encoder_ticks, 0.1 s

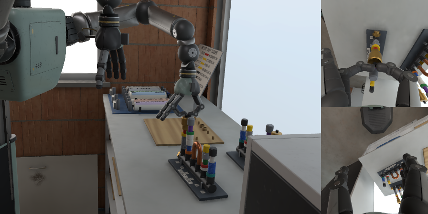R joints 141 25 -103 126 -68 42 104, 359 -67 360, 0 0 -100, 0 100 0, 126, tips 0 -75 145, 23 74 147, 0 74 147, -23 74 147. L joints 109 39 -113 98 -68 15 -1, 563 191 182, 5 -15 -99, 88 48 -3, 2, tips 0 12 124, 23 -99 133, 0 -7 120, -23 -98 133. Torso joints 801. Base. Camera 711 -1075 573, -18 95 -27, 98 20 4
3652,2331,872,3483,1271,2529,3232,126,0,-75,145,23,74,147,0,74,147,-23,74,147,3291,2491,760,3161,1271,2224,2031,2,0,12,124,23,-99,133,0,-7,120,-23,-98,133,801,0,0,2048

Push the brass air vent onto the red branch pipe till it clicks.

3653,2330,870,3476,1269,2532,3225,126,0,-75,145,23,74,147,0,74,147,-23,74,147,3266,2485,750,3149,1286,2219,2025,0,0,-6,114,23,-92,137,0,15,112,-23,-92,138,800,0,0,2048
